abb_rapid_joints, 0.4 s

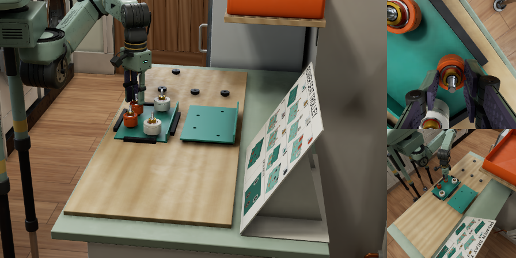R joints -76 108 62 140 57 93 68, 493 -5 76, 0 0 -100, -68 73 0, 29. Torso joints 619. Base. Camera 617 -1783 796, 2 91 -42, 100 -2 2
MoveAbsJ [-75.7,107.6,61.9,139.8,57.5,93.4,67.7], vmax, fine, tool0;
g_MoveTo 29.0;
Set_torso [618.9];
Set_base [0.0,0.0,0.0];

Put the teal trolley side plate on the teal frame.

MoveAbsJ [-74.9,109.4,58.7,135.9,54.2,95.9,67.9], vmax, fine, tool0;
g_MoveTo 22.0;
Set_base [-0.1,0.0,0.0];
